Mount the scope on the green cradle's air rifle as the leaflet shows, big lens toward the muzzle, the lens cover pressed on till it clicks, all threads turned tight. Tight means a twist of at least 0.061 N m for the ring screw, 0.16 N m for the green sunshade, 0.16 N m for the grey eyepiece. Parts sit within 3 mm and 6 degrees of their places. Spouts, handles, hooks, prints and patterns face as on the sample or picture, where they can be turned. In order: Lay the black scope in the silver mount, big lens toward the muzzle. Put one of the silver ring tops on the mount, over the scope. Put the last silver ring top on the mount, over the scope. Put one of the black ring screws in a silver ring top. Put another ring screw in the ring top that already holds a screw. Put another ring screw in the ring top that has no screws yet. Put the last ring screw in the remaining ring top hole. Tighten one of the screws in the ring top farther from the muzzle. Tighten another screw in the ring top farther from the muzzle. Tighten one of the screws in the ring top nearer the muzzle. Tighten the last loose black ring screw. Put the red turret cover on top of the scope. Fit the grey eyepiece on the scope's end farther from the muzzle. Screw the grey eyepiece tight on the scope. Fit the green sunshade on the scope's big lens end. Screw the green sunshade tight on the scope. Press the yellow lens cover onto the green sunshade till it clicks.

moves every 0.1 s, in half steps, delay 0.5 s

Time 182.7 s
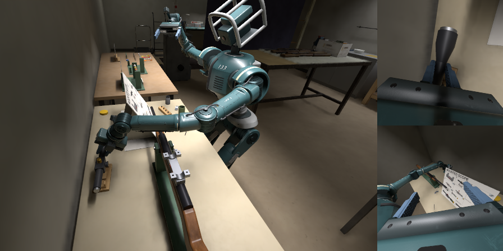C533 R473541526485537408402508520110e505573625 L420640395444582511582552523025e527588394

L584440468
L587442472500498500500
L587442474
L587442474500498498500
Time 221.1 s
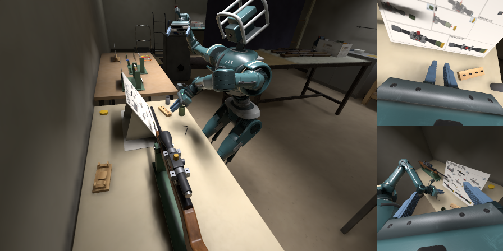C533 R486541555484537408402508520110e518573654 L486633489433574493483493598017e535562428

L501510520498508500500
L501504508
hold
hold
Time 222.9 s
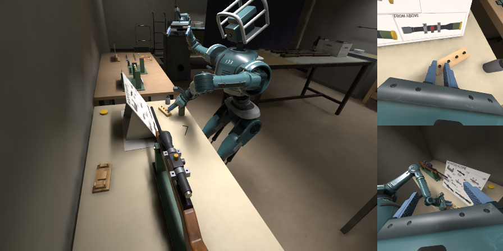C533 R486541555484537408402508520110e519573654 L477648513430571506509500600017e523573444

hold
hold
hold
hold
hold
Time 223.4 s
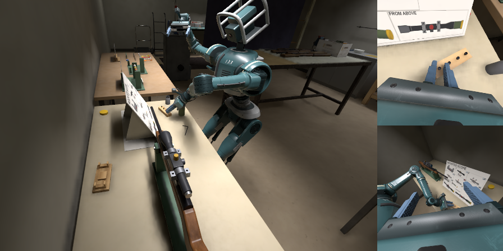C533 R486541555484537408402508520110e519573654 L476650514430571507510500600017e523574445

L500496500
L500492500e500488500
L502484500e500478500
L502476500e503478493
L501468494e506476489
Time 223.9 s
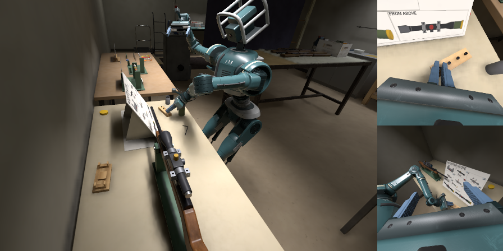C533 R486541555484537408402508520110e519573654 L476650514430571507510500600007e523574445

L501462484502496500500
L504458463502490498500
L506456440502486498500
L509454421504482497500e543462442
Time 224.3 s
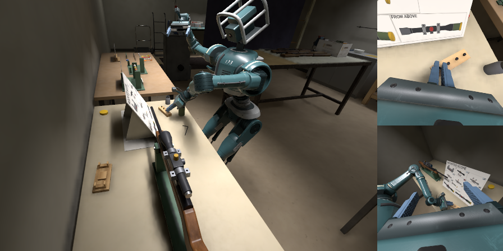C533 R486541555484537408402508520110e519573654 L477647514430571507510500600007e523571444

L511454405506478497500e556458434
L512456399504476497500e564464431
L513458396503476495500e568470436
L513460396503478495500e575474439
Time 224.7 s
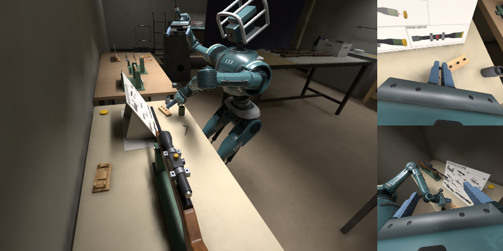C533 R486541555484537408402508520110e519573654 L477637506430571503503499600007e528564437

L513460394502478498500e580480442
L515462394502478498500e583486448
L515464396501480496500e582490456
L515464394501482496500e585492462
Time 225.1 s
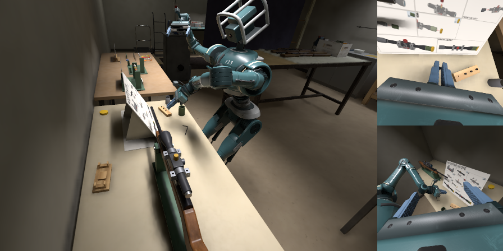C533 R486541555484537408402508520110e519573654 L480627484432573494486495599007e542556423

L513466394500482498500e584498466
L515466394500482498500e580508471
L517466394500482498500e575510477
L517466394500484498500e572512482
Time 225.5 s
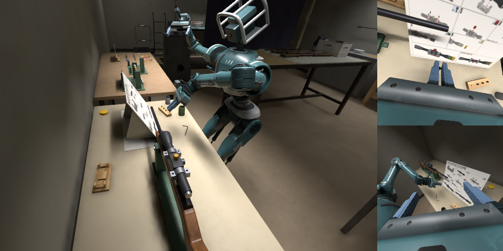C533 R486541555484537408402508520110e519573654 L484619460436575485470494595007e561553411

L517468394498486498500e566518485
L517470394498486500500e559518490
L517470394498486500500
L517470394498488500500
